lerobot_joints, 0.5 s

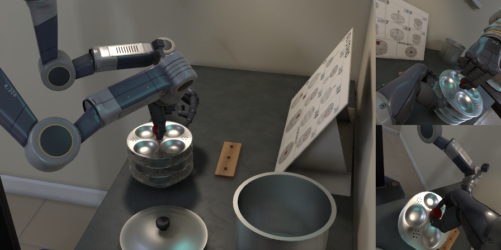R joints 5 49 -61 67 77 -84 -73, 413 77 149, 0 0 -100, -53 85 0, 15, tips 18 25 124, 15 65 125, 7 45 63, -10 43 56, -22 41 51. L joints 14 7 18 78 64 -89 -24, 433 160 122, -17 -85 -50, -98 19 0, 34, tips 14 -13 125, 15 -80 126, 6 -44 74, -10 -40 65, -22 -40 59. Torso joints 679. Base. Camera 719 -976 884, -18 81 -55, 98 20 -3
{"right_j1.pos": 4.8, "right_j2.pos": 49.3, "right_j3.pos": -60.8, "right_j4.pos": 67.4, "right_j5.pos": 76.8, "right_j6.pos": -83.6, "right_j7.pos": -73.0, "right_grip.pos": 16, "right_thumb_x.pos": 18.3, "right_thumb_y.pos": 25.0, "right_thumb_z.pos": 124.2, "right_index_x.pos": 15.1, "right_index_y.pos": 65.4, "right_index_z.pos": 125.3, "right_middle_x.pos": 6.9, "right_middle_y.pos": 45.1, "right_middle_z.pos": 63.2, "right_ring_x.pos": -10.3, "right_ring_y.pos": 43.3, "right_ring_z.pos": 55.6, "right_little_x.pos": -21.8, "right_little_y.pos": 41.3, "right_little_z.pos": 51.1, "left_j1.pos": 13.6, "left_j2.pos": 7.0, "left_j3.pos": 17.9, "left_j4.pos": 78.4, "left_j5.pos": 64.4, "left_j6.pos": -89.1, "left_j7.pos": -24.2, "left_grip.pos": 36, "left_thumb_x.pos": 14.3, "left_thumb_y.pos": -12.6, "left_thumb_z.pos": 124.5, "left_index_x.pos": 15.1, "left_index_y.pos": -80.3, "left_index_z.pos": 125.7, "left_middle_x.pos": 6.4, "left_middle_y.pos": -43.8, "left_middle_z.pos": 73.8, "left_ring_x.pos": -9.8, "left_ring_y.pos": -40.5, "left_ring_z.pos": 65.4, "left_little_x.pos": -21.7, "left_little_y.pos": -39.7, "left_little_z.pos": 58.9, "t1.pos": 678.6, "forward.pos": 0.0, "left.pos": 0.0, "turn_left.pos": 0.0}

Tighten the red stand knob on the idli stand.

{"right_j1.pos": 2.6, "right_j2.pos": 51.2, "right_j3.pos": -60.6, "right_j4.pos": 63.6, "right_j5.pos": 79.0, "right_j6.pos": -86.2, "right_j7.pos": -78.9, "right_grip.pos": 0, "right_thumb_x.pos": 15.0, "right_thumb_y.pos": 42.2, "right_thumb_z.pos": 120.0, "right_index_x.pos": 17.2, "right_index_y.pos": 49.2, "right_index_z.pos": 120.5, "right_middle_x.pos": 6.9, "right_middle_y.pos": 45.2, "right_middle_z.pos": 63.2, "right_ring_x.pos": -10.6, "right_ring_y.pos": 43.7, "right_ring_z.pos": 55.3, "right_little_x.pos": -21.3, "right_little_y.pos": 41.3, "right_little_z.pos": 51.2, "left_j1.pos": 13.5, "left_j2.pos": 7.0, "left_j3.pos": 17.9, "left_j4.pos": 78.3, "left_j5.pos": 64.4, "left_j6.pos": -88.9, "left_j7.pos": -24.1, "left_grip.pos": 36, "left_thumb_x.pos": 16.5, "left_thumb_y.pos": -13.1, "left_thumb_z.pos": 124.8, "left_index_x.pos": 15.2, "left_index_y.pos": -80.1, "left_index_z.pos": 125.8, "left_middle_x.pos": 6.5, "left_middle_y.pos": -43.9, "left_middle_z.pos": 73.9, "left_ring_x.pos": -9.8, "left_ring_y.pos": -40.5, "left_ring_z.pos": 65.4, "left_little_x.pos": -20.7, "left_little_y.pos": -38.7, "left_little_z.pos": 59.9, "t1.pos": 678.5, "forward.pos": 0.1, "left.pos": -0.1, "turn_left.pos": 0.0}
